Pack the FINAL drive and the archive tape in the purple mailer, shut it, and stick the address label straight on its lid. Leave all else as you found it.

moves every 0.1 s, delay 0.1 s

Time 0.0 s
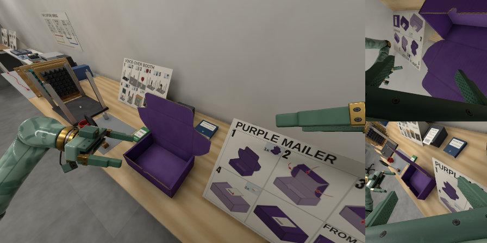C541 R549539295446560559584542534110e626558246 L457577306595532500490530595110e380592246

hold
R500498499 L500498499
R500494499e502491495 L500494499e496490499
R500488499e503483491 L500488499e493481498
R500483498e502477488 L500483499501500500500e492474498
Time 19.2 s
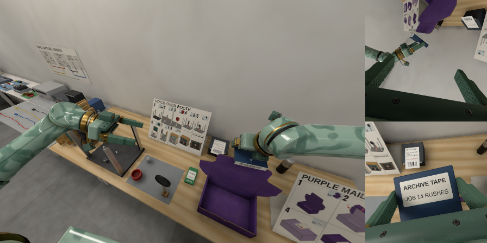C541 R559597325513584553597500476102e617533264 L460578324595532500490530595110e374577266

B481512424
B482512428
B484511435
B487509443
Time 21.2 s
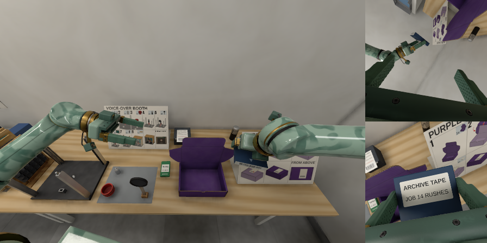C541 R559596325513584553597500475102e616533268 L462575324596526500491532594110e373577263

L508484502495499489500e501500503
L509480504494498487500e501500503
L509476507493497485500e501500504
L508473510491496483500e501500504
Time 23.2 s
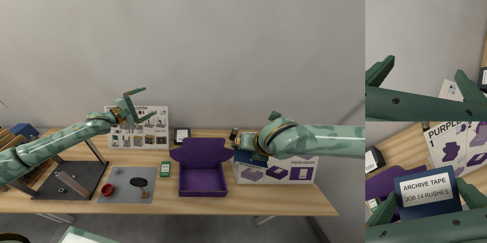C541 R559597325513584553597500475102e616533268 L458583374567512573523591464110e377572278

L501563489461499504500e503494510
L499560482461500507500e502491511
L497555474462501508500e502490511
L495546469465502508500e502489510
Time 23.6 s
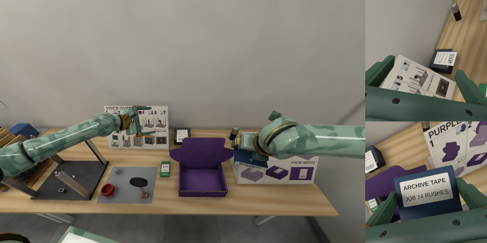C541 R559596325513584553597500475102e616533268 L458608367564553555518560422110e378569282

L494537466469503508500e502490509
L494529465472504507500e502491508
L493522467475504506500e501492507
L493515470479504505500e501493506
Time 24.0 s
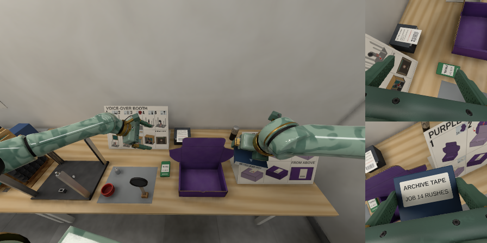C541 R559597325513584553597500475102e616533269 L455622352559578522509521403110e378565285

L494511474482503504500e501494505
L495507478486503503500e501495504
L496504484489503503500e501496503
L497502489493502502500
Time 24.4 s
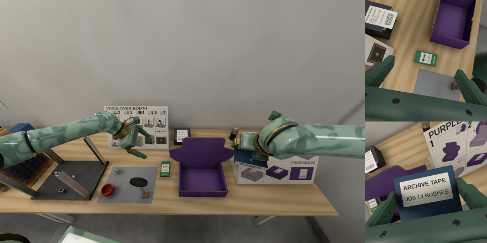C541 R559596325513584553597500475102e616533269 L454625344557582505505503400110e378563286

L498501494496501501500
L499500497
hold
hold
hold
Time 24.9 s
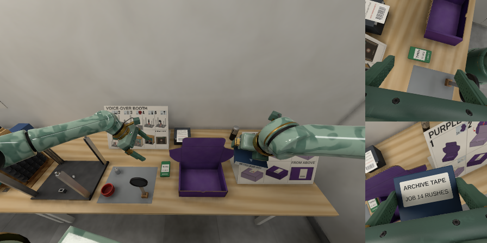C541 R559597325513584553597500475102e616533268 L453625343556583502504500400110e378563287

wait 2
R498501500500499500500
R494504503500498500500e499508503
R489509506500496500500e495516507
R483515508499494500500e492524510
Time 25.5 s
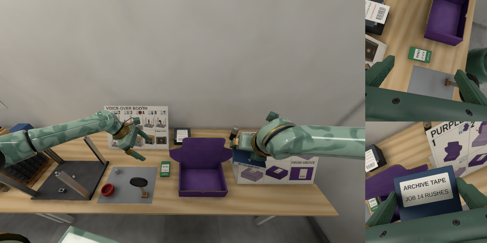C541 R557599326512584553598500478102e615537270 L453626343556583502504500400110e379563287

R477521509499491500500e490531511
R472525509499490501500e485537512
R468529508499490501500e482544511
R466533507499491500500e479551508
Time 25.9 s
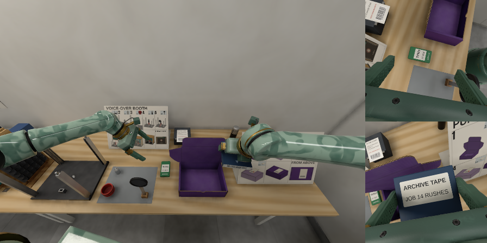C541 R546609330505585552600500491102e610551275 L453625343556583502504500400110e378563287

R465536504500492500500e476556503
R466539501500493501500e474559497
R469539497499495501500e473560490
R473539493499497500500e472557484
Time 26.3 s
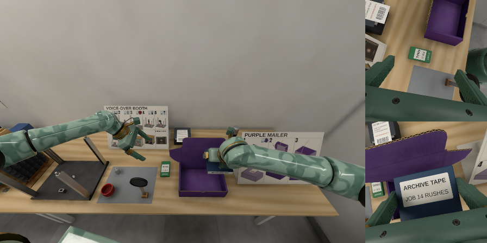C541 R532625331500586551600500501102e599575274 L453625343556583502504500400110e378563287

R477538490499498500500e472553479
R481536488e475548474
R486533486500501500500e477541473
R489530486500501500500e480534473
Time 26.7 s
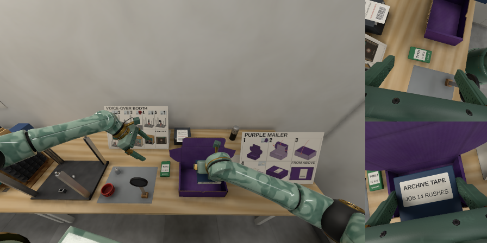C541 R524641327499587549600500502102e588595265 L453625343556583502504500400110e379563287

R492525487499501500500e484526475
R495519488e488519480
R497513491500501500500e493513486
R498507494e496507492
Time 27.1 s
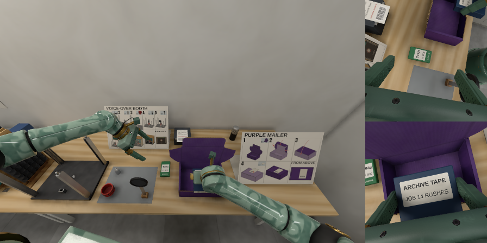C541 R522650322500587549600500501102e583604256 L453625343556583502504500400110e379563287

hold
hold
hold
R501504510
R502510521
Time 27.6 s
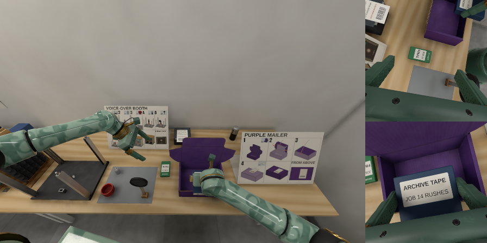C541 R522651323500587549600500500102e582604256 L453625343556583502504500400110e378563287

R502518531
R502523534500500501500
R502529529
R501532520
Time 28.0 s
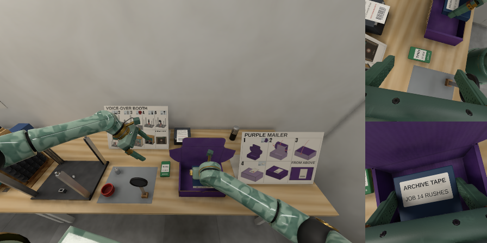C541 R522661336500588548600500500102e577601263 L453626343556583502504500400110e379563286

R500535511
R500534506
R500528502
R500520500
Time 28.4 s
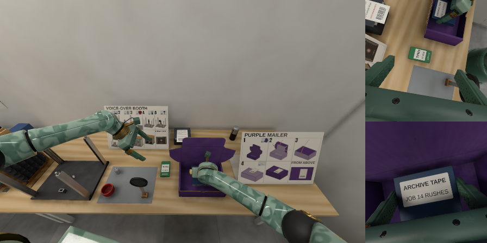C541 R522675339500587549600500500102e571602264 L453625343556583502504500400110e379563287

R500514499
R500510499
R500505499
hold
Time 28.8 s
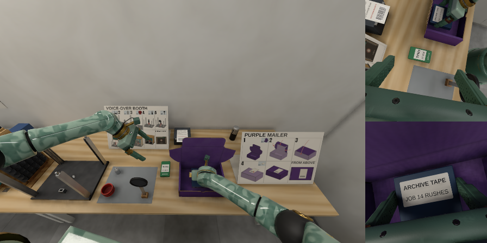C541 R522679339500587549600500500102e568602264 L453625343556583502504500400110e379563287

hold
R500501499500500500510 L502509501
R500499499 L504519502
R500490499 L506532504
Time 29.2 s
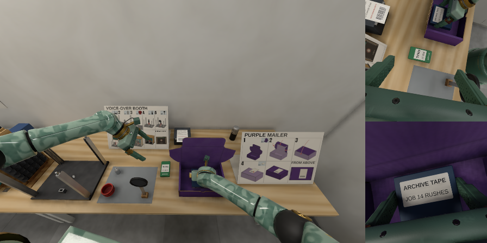C541 R522679339500587548600500501110e568602264 L454629343556583502504500400110e380565287

R501478497500500501500 L507540506
R500466489 L509546506
R501459481500501501500 L509546506
R508456477498505502500 L508544505
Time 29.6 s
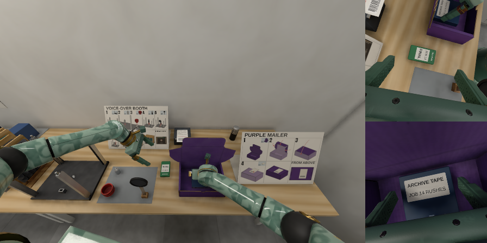C541 R523667335499587549600501500110e576602262 L457647346556583501503500400110e387575290

R518456478496511505500 L507539505
R530459485494518508500 L505529504
R539465492493523510500 L503517502
R543467496492526511500 L501507501
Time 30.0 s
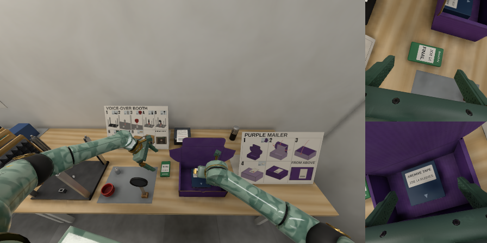C541 R534650329500591542597510477110e587602256 L460660347556583502504500400110e394582291

R543467496491527512500
R541468497491527512500e518493495
R538470498491527512500
R533473499491527512500
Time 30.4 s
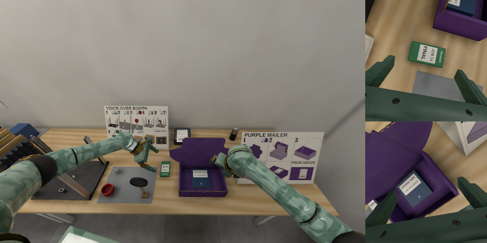C541 R551637328498595531578521441110e595598254 L460660348556583502504500400110e395582291

R529475500491527512500
R524478501492527512500
R520481502492527512500
R516482503492527512500
